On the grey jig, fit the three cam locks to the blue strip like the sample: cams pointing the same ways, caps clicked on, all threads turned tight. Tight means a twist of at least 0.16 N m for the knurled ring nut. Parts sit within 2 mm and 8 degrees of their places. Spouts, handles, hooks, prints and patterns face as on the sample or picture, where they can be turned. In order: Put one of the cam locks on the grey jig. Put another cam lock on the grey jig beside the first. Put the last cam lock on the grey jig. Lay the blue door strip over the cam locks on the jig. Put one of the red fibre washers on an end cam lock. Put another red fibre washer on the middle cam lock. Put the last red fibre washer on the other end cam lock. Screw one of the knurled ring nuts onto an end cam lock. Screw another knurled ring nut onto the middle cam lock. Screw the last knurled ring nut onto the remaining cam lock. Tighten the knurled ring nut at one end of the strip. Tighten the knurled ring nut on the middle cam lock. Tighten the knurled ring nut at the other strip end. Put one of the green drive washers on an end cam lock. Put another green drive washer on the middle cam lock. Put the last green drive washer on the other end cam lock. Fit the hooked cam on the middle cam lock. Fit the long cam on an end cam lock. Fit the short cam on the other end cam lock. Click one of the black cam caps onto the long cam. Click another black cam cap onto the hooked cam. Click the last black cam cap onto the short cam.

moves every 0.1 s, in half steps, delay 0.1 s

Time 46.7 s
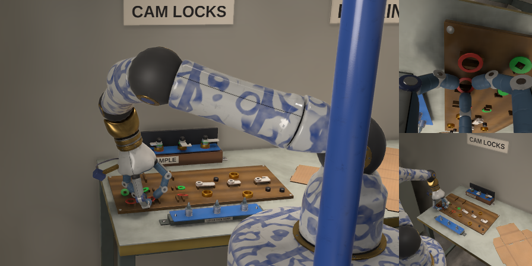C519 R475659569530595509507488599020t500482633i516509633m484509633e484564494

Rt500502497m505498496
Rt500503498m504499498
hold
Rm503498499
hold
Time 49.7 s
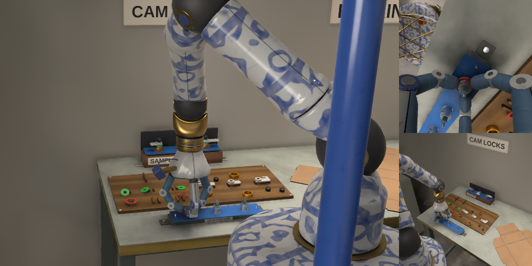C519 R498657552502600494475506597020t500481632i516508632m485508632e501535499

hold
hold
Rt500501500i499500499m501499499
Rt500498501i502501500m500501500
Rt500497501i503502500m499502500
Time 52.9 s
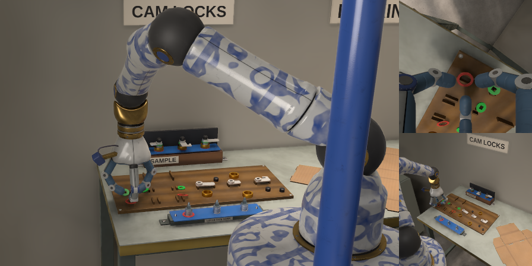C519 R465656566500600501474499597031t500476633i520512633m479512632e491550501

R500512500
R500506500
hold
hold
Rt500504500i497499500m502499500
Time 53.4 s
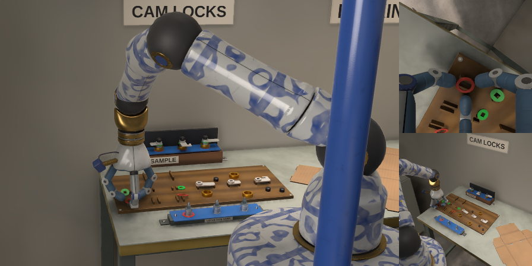C519 R465658566500600501474499597031t500476633i520512633m479512632e491551501

Rt500506500i496498500m504498500
Ri496498500
Rt500504500i496497500m504497500
Rt500503500i496497500m504497500
Rt500503500i496497500m504497500
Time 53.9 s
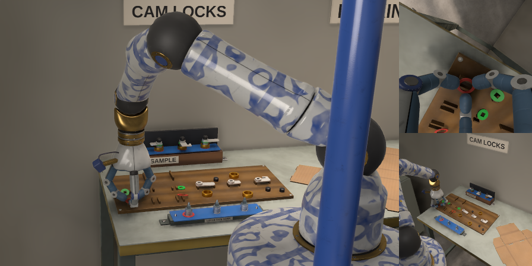C519 R465658566500600501474499597021t500482633i516509633m483510633e491550501

Rt500500498i498499498m502499498
Rt500502497i495498496m505498496
hold
hold
hold
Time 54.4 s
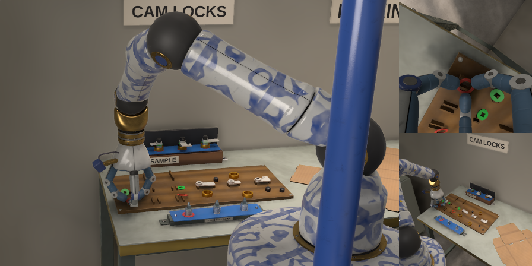C519 R465658566500600501474499597021t500482632i516508633m483509633e491551501

R508486499e501494491
R520474496
R549472489500496500500
R582478484499492498500
R598478482499490498500
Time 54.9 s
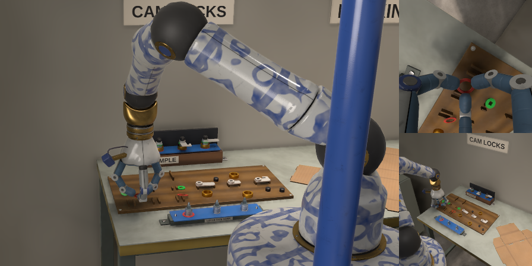C519 R475653564500600501471499596021t500482632i516508633m483509633e494543499

R601478478499488498500
R601478478501488497500
R604478479501490497500e543450493
R604478479499490498500e543454495
R598484480498490496500
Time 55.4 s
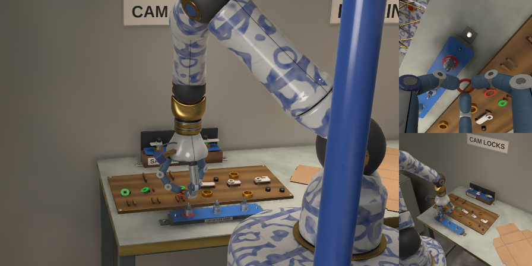C519 R501647559500600502462498593021t500482632i516508633m483509633e507528498

R580506485498492496500
R555526491
R528532495499498498500
R510526498
R502514499t500501500i494499497m505497497
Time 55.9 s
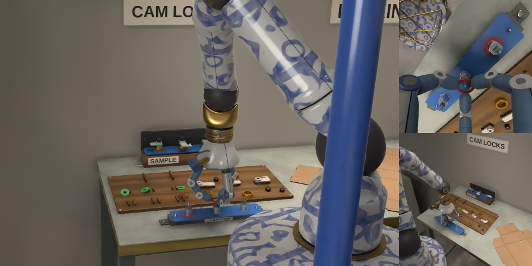C519 R514652556502600501459499591021t500482632i516508633m483509633e510526502

hold
R500500500
hold
hold
R500504500502500499500
R500510500
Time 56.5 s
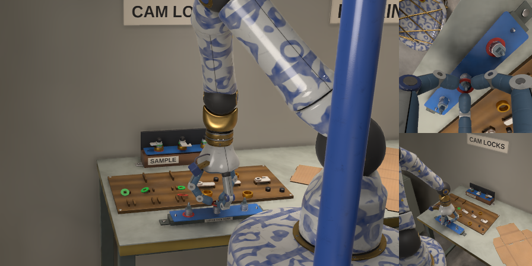C519 R514653556502600502459499591021t500482633i516508632m483509633e510526503

R500512500504498500500
R501510502
R500510500
R498510501
R500510500
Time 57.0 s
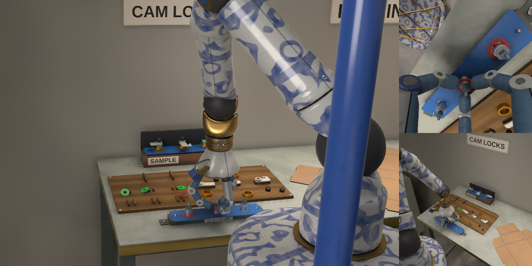C519 R514656556502600504458497591021t500482633i516508632m483509633e509528504

R500510500
hold
hold
hold
Ri497500499m504499498
Rt500501500i499500500m501500500
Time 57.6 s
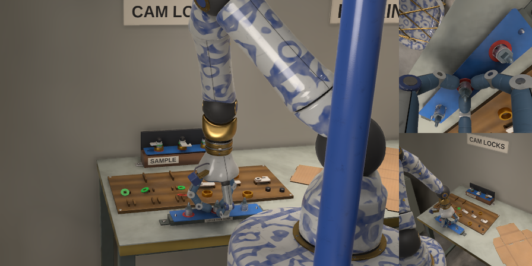C519 R514657556502600504458497591021t500482633i516508633m483509633e509528505

Rt500499500i501500500m499500500
Rt500498500i502501500m498501500
Rt500497500i503501500m497501500
Rt500497500i503502500
Ri502502500m499501500
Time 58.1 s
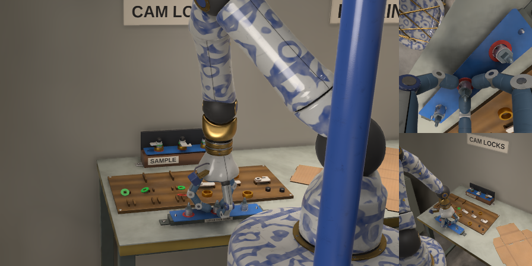C519 R514657556502600504458497591025t500480633i518509633m481510633e509528505

hold
R500492500t500497500i502502500m499502500
R500478500
R494462507498504501500t500498500
R484450519492508501500
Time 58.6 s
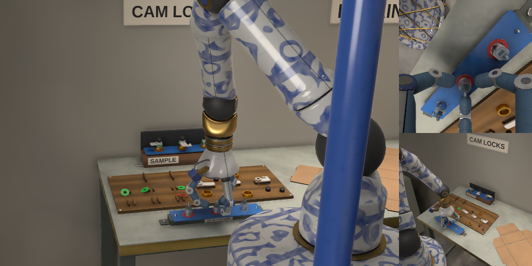C519 R513653557502600503459498591031t500476633i520512633m480512633e510526503

R470458538485516500500
R455484559478524498500e460552540
R445506572473528498500
R442514575471528499500
R448514569472528501500
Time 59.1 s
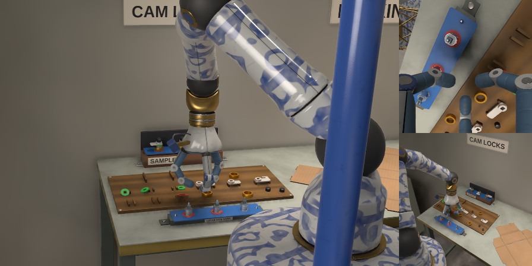C519 R502649571502599483478517596032t500476633i521512633m479512633e503539514

R455512559477524501500
R467512541484518502500
R481516523491510504500
R492516507
hold
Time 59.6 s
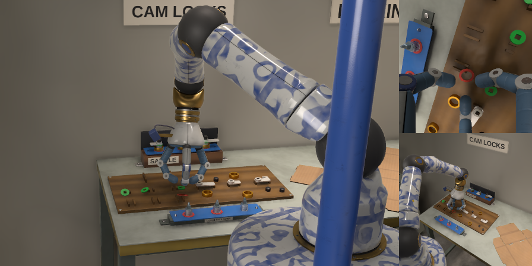C519 R494653579498595469491530595032t500476633i521512633m479512633e503551528

hold
hold
R500508500
R500514496502502499500
R500522494
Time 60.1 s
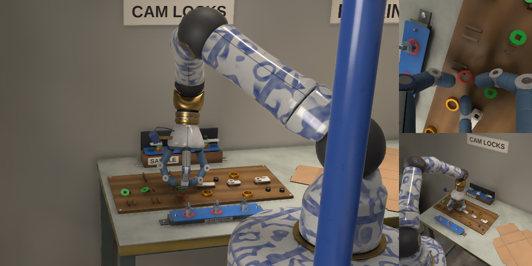C519 R494655579498595470491530595032t500476633i521512633m479512633e502552528

R499526492e490514496
R500522494
R500512496
hold
R499504498
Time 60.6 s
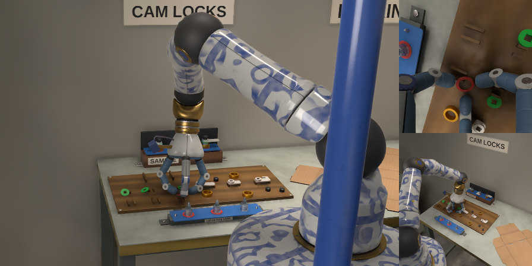C519 R494659578498596471492529595031t500476633i521512633m480512632e501554527

Rt500504500i497498500m502499501
Rt500506500i495497500m504498501
R499502498
Rt500504500i495497500m504498501
Rt500503500i495497500m504498501
Rt500499499i499499499m501500500
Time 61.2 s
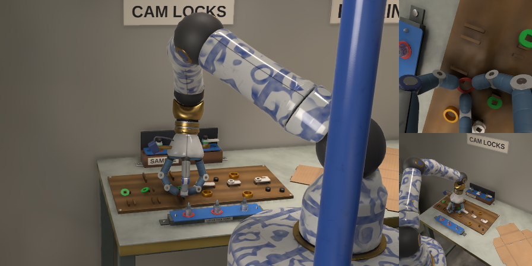C519 R494659578498596471492529595021t500482633i516509634m484509633e501554527

Rt500501498i496498497m503498498
Rt500502497i495498495m504498496
Rt500504498i494497496m504498497
Ri495497497m504498498
hold
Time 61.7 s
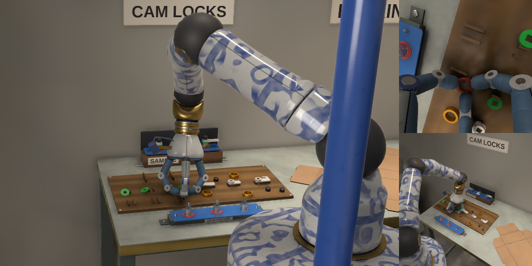C519 R494659578498596470492529595020t500481632i516509632m485509632e501554527

hold
R502482499
R509464494501498502500
R536458481507490501500
R566464467514480498500
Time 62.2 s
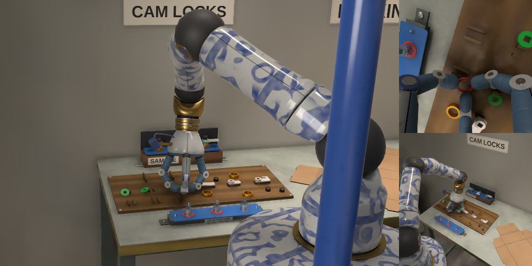C519 R496655577497596471490528595020t500481632i516509633m485509632e502548524

R586472456519474499500e516430444
R594480451519472499500
R598484449519472499500
R595488453518474497500
R580500459516478498500
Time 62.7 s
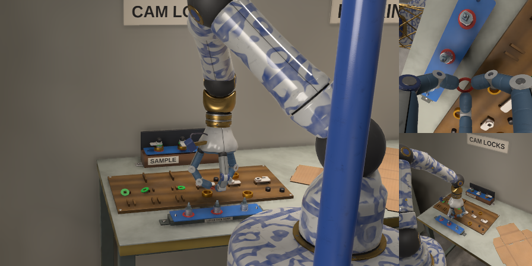C519 R519648566502599488468512594020t500481632i516509633m485509632e511529512

R561514469514482497500m503496498e523474486
R534524482507490497500e504496500
R514524492
R504516500
hold
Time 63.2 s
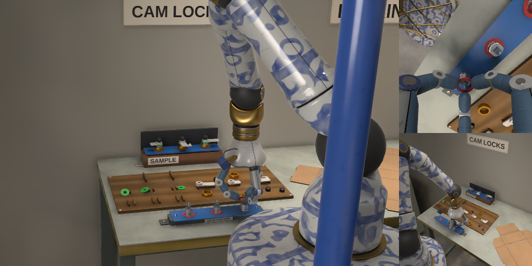C519 R530653560504600497459505591020t500481632i516509633m484508632e514527512

hold
hold
R500502500503498501500
R500506500507498506500
R500510500510500509500m505499498
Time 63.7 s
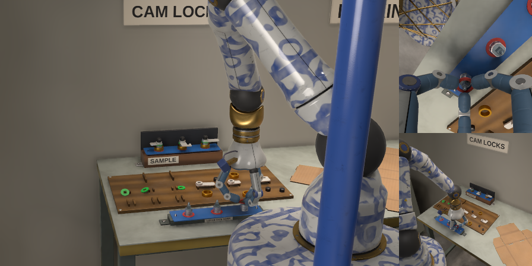C519 R530653561504600498458503591020t500481632i516509633m484507632e515526512

R502510499509500507500
R502510499
R500510500
R500512500
R500510500
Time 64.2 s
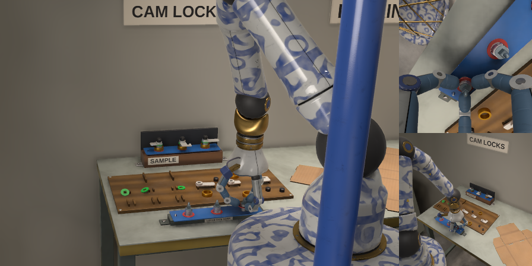C519 R530656561500600503458497591020t500482632i516509633m484508632e517525515

hold
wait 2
Rt500502499i497498498m503498498
Rt500501500i499500500m501500500
Rt500499500i501500500m499500500
Rt500498500i502501500m498501500
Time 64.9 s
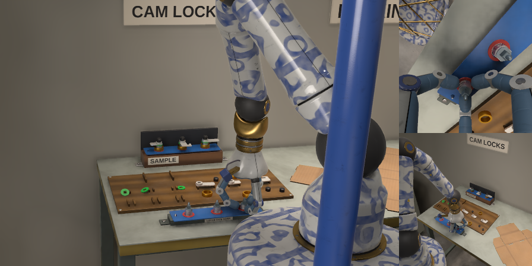C519 R530657561500600503458497591020t500481632i516509633m485509633e517526515

Rt500497500i503501500m497501500
Rt500497500i503502500m497502500
hold
hold
R500494500t500497500i503502499m497502500
R500480500m497502500
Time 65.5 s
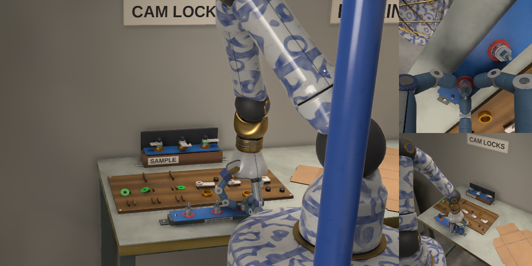C519 R530657561500600503458497591028t500478632i519511633m481511633e517525515

R502468506500492500500
R504462520500474500500i501501500
R505466533500452500500
R507482538501428497500e518498517
R506496541499414498500e515506531
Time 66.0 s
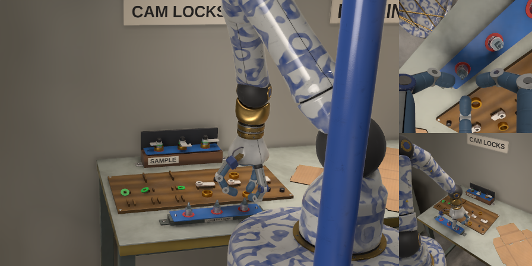C519 R531649565499600503436497577034t500475632i522512632m479512633e522522514

R507502545498410496500
R509504548499412498500
R509504548499414498500
R507504545501416497500
R505504535502428499500
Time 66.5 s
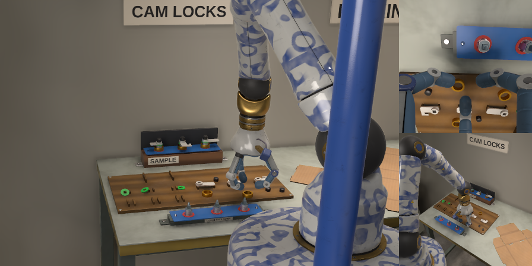C519 R533650578501600500400501499034t500475632i522512632m478512633e527525525

R503504524500446500500
R502510516500472500500e500512515
R501514508e493512509
hold
hold
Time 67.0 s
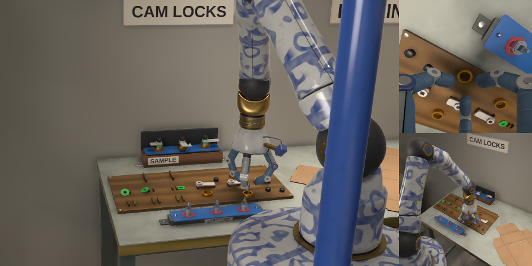C519 R534653582501600500403501475034t500475632i522512632m478512633e528527529

R502500499500500500500
R500500500
R500502500
R500510500
R502520499
R502528499
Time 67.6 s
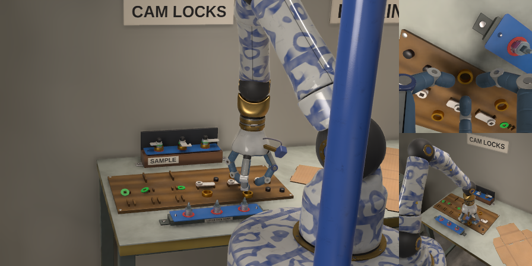C519 R534655582501600500403501475034t500475632i522512632m478512633e528528530

R500530500
R500522500
R500512500
R500504500
hold
